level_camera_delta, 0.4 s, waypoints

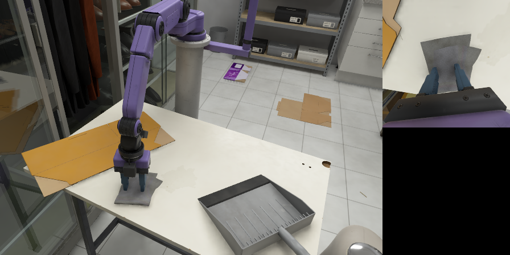R -137 663 621, 0 100 -1, 100 0 -4, 40. Camera 677, 3 58 82, 100 -5 0

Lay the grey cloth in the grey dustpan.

R499503502500500500482
